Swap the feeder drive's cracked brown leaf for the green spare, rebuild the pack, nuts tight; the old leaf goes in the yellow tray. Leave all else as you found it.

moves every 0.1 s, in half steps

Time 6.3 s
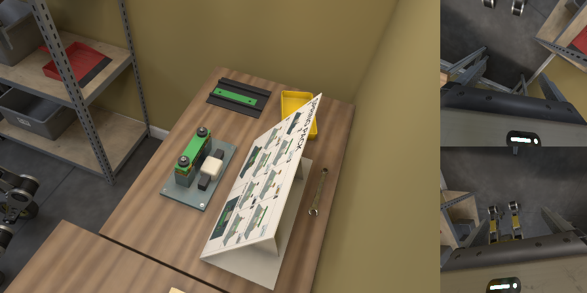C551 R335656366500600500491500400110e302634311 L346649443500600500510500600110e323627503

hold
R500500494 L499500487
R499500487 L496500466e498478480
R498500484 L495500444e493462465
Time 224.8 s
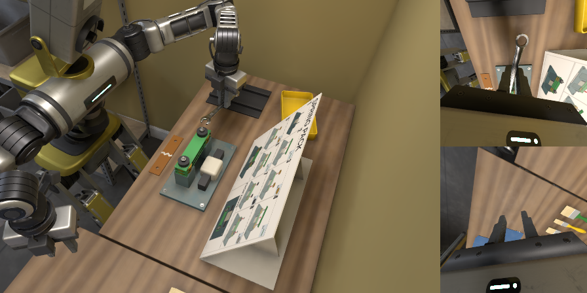C551 R424668315500600500598500522032e358641302 L506675432500600500578500438012e503639502

hold
hold
L500502500
L500508500
L500510500
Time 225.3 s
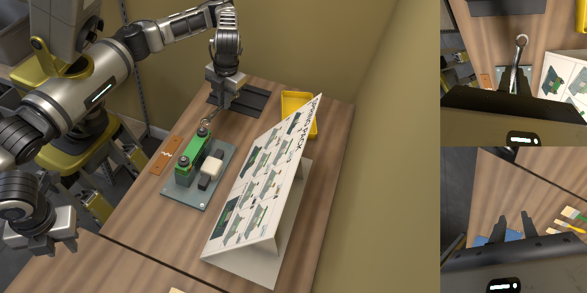C551 R424668315500600500598500522032e358641302 L506676432500600500578500438012e503639502

L500510500
L500510500
L500512500
L501508498
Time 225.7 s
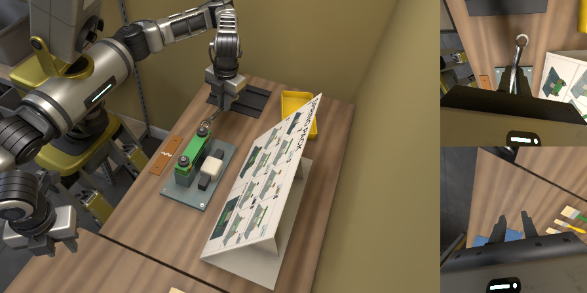C551 R424668315500600500598500522032e358641302 L506679432500600500578500438012e503640502

L498504495
L499500493
L500500494
L500500496
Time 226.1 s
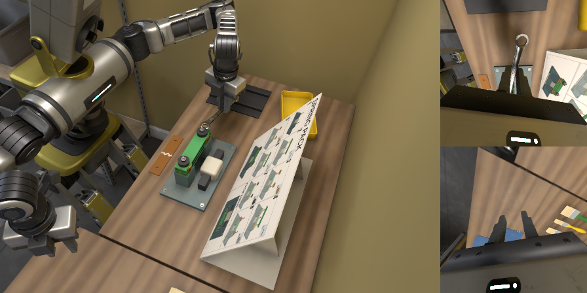C551 R424668315500600500598500522032e358641302 L506679431500600500578500437012e503640501

L494500498
hold
L500498496
hold
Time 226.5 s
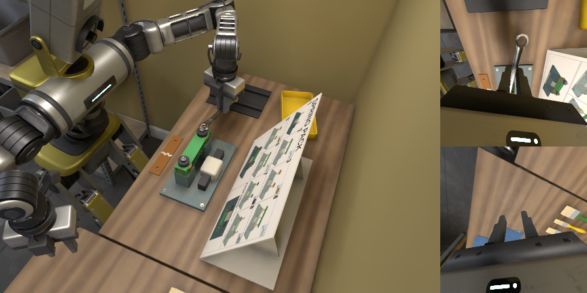C551 R424668315500600500598500522032e358641302 L505679430500600500578500437012e504640501

L497500497
L496500498
L500500496
L500498494
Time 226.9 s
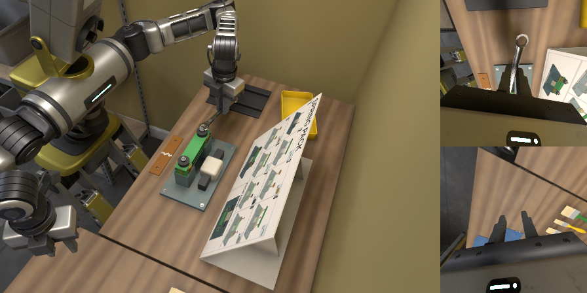C551 R424668315500600500598500522032e358641302 L505679429500600500578500437012e504640500

L497500492
L497500492
L497500492
L496498494
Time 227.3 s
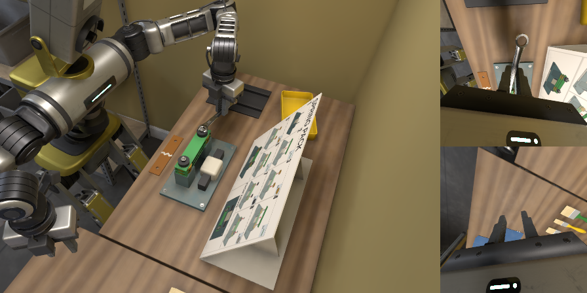C551 R424668315500600500598500522032e358641302 L504679428500600500578500437012e505640498

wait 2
L500500500
hold
L507500492500514500500
L521500480500536500500
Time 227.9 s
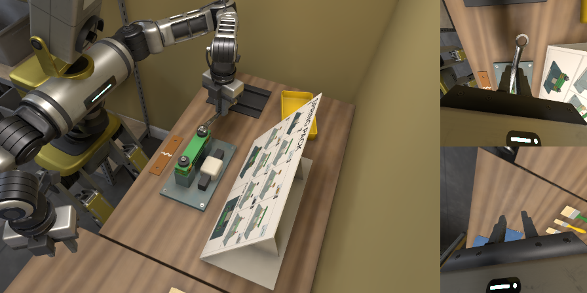C551 R424668315500600500598500522032e358641302 L505679427500600500576500435012e505640497

L530500469500552500500e511496468
L530500463500558500500
L525500460498558499500
L521500459498558499500
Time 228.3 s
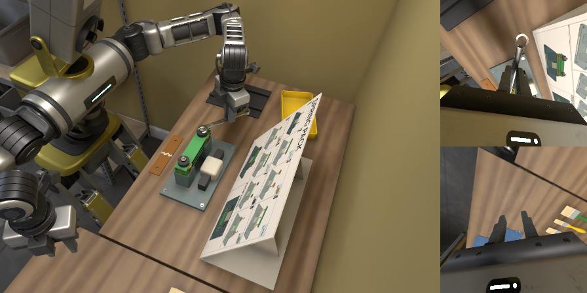C551 R424668315500600500598500522032e358641302 L511679420499600500543501410013e507640490

L516500455498558499500
L511500453499558497500
L506500453499558497500
L500500452498558499500
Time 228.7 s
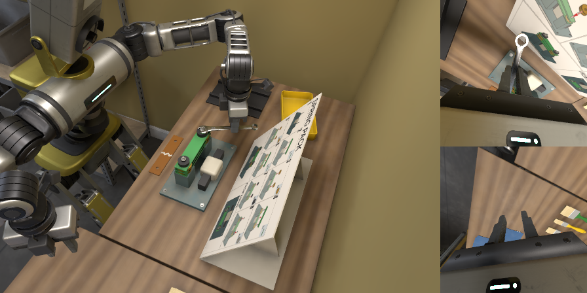C551 R424668315500600500598500522032e358641302 L513679411500600501506501400013e510640480

L495500453498558499500
L489500452498558499500
L484500455498558499500
L479500455499558502500
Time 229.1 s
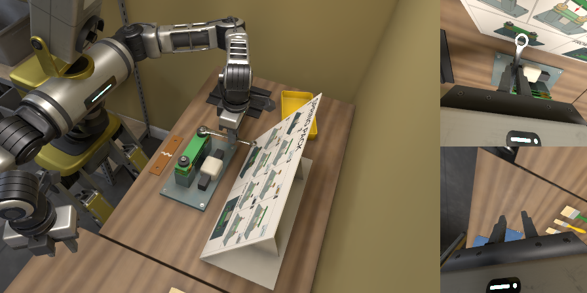C551 R424668315500600500598500522032e358641302 L512679400500600500459500409013e510640470

L474500457499558502500
L471500460498558499500
L465500464498558499500e497492471
L462500467497558501500e494476472
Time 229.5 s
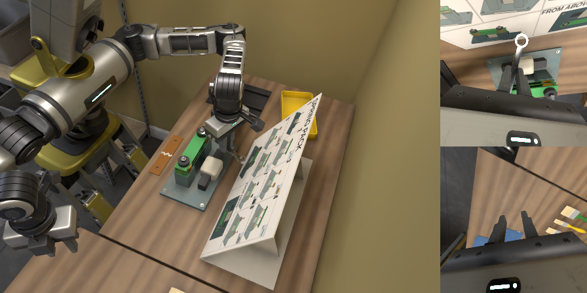C551 R424668315500600500598500522032e358641302 L507679393501600500428501430013e510639462

L463500474499552502500e494476478
L469500481499540502500e496490483
L475500488499530502500e498500488
L478500491499524502500
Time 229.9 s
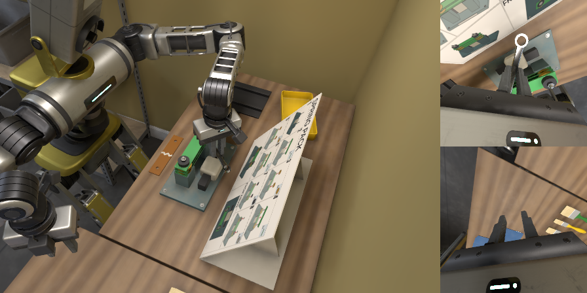C551 R424668315500600500598500522032e358641302 L500679388501600500408501460013e509636458

L481500492499522502500
L483500495499518502500
L483500495499516502500
L481500494499516502500
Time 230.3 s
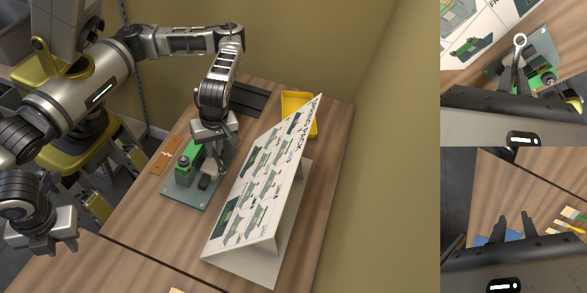C551 R424668315500600500598500522032e359641302 L499679388501600501405502470013e509636457

L477498493498516504500
L475498492498516504500
L473500491
L473500491498510506500
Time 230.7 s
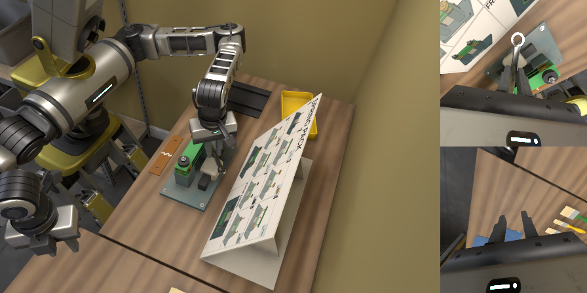C551 R424668315500600500598500522032e359641302 L499679388503600501403503476015e509636457

hold
hold
hold
hold
